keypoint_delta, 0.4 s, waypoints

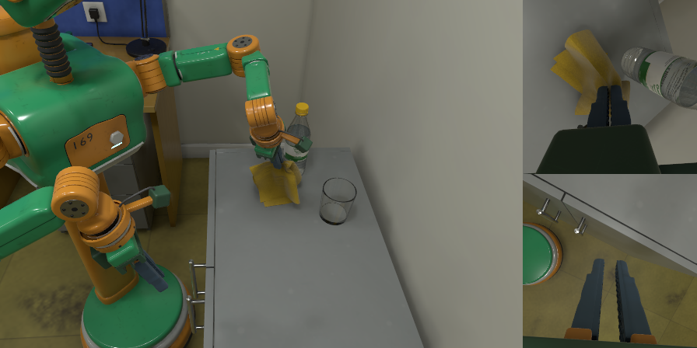R -144 579 342, 31 95 5, 44 -9 -89, 13. L 70 619 688, 22 89 39, 33 -44 83, 2. Camera 738, 3 69 72, 100 -5 0

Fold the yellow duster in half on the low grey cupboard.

R500500500 L498492494500500498503497506
